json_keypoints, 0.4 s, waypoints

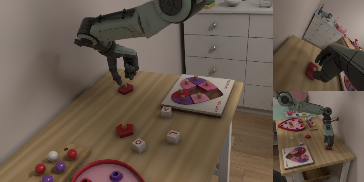R 698 -71 55, 0 0 -100, -1 -100 0, 32, tips 19 31 149, 31 82 150, 8 82 150, -13 48 79. Base. Camera -20 588 561, 61 -61 -51, -75 -65 -13
{"arm": {"points": [698.5, -70.7, 175.2, 698.3, -45.0, 55.1, 697.8, -96.9, 55.3], "thumb": [19.2, 30.7, 148.8], "index": [31.3, 81.9, 150.5], "middle": [8.5, 81.6, 149.9], "ring": [-13.4, 48.5, 79.4]}, "base": [0.0, 0.0, 0.000]}

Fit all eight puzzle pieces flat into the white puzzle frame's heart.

{"arm": {"points": [697.3, -71.0, 164.0, 697.2, -49.7, 44.0, 696.9, -92.5, 44.1], "thumb": [19.2, 36.7, 148.8], "index": [30.3, 75.0, 150.5], "middle": [8.5, 76.6, 149.9], "ring": [-13.5, 48.4, 79.1]}, "base": [0.2, 0.0, 0.000]}
